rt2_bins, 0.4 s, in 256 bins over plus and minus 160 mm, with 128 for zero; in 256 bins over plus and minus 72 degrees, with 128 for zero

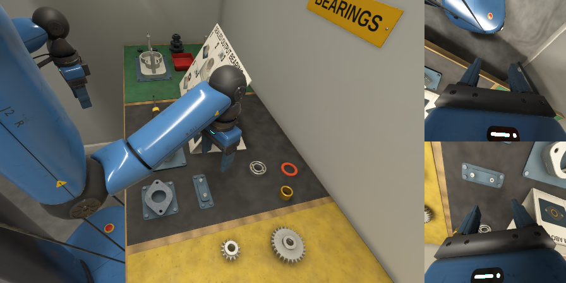R 402 -224 90, 0 1 -100, 0 100 1, 68. L 205 216 99, 0 0 -100, 0 100 0, 60. Base. Camera 119 -483 537, 50 49 -71, 76 -64 9

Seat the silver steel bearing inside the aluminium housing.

0 180 87 111 128 128 128 71 128 128 128 128 128 128 92 128 128 128
